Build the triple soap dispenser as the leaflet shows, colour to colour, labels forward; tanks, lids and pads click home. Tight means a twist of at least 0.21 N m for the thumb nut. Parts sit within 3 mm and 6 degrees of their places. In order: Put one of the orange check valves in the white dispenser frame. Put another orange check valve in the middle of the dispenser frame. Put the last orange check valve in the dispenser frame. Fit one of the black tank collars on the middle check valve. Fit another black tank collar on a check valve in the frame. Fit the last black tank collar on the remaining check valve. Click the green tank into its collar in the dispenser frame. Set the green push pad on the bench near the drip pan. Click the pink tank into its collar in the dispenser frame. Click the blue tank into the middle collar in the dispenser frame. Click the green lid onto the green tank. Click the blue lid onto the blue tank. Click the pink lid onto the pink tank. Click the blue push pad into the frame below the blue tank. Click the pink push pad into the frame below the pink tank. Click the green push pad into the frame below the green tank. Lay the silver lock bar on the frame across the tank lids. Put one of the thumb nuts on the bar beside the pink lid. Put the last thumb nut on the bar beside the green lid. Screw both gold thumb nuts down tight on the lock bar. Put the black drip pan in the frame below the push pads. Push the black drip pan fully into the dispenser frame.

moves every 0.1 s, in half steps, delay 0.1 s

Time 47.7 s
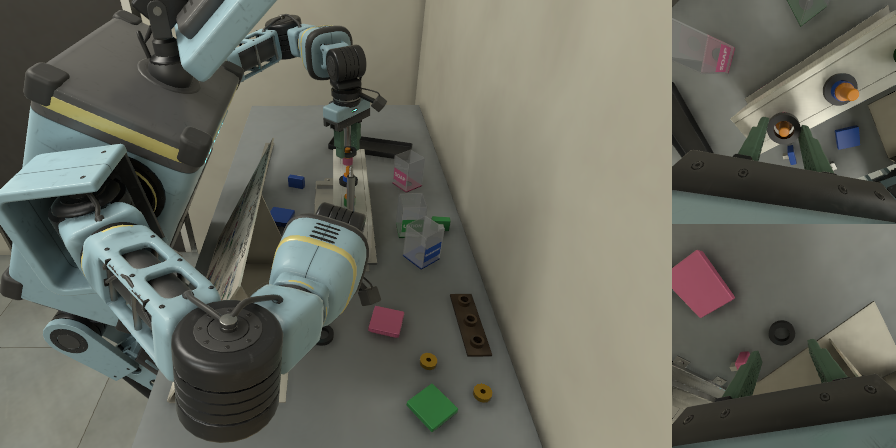C537 R493660391485598509450500413065e475590315 L506638504505600500429504430043e467587571

L500508500501500492500
L500508500
L503504499
L506502500
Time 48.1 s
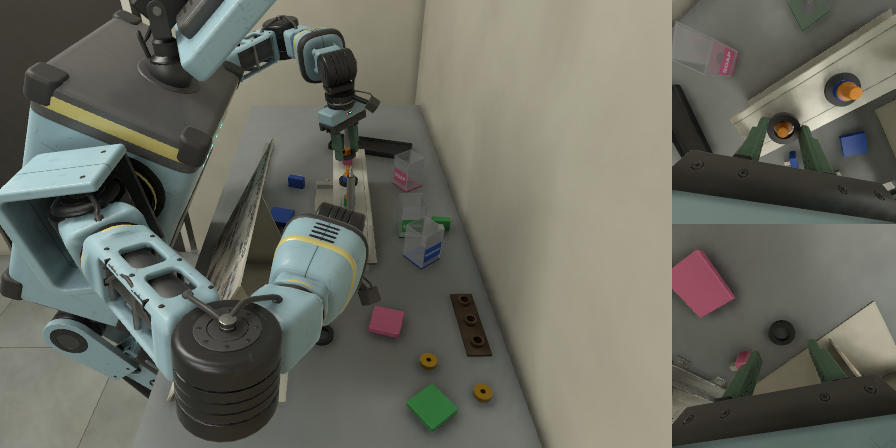C537 R493660391485598509450500413065e475590315 L506640504511599501429508430043e465588572

L504502499498500506500
L502504501499500510500
L500506500500500513500
L500508500499500515500
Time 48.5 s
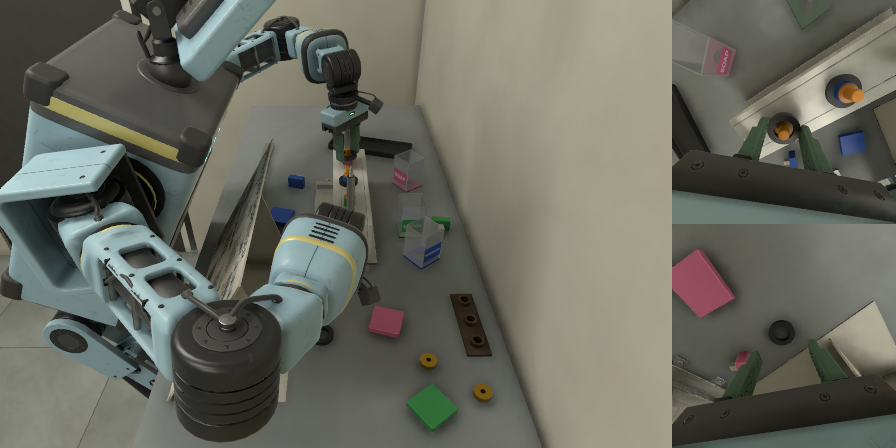C537 R492660391485598509450500413065e475590315 L506641504507600500429505430043e466589572

hold
L500502500501500503500
hold
hold
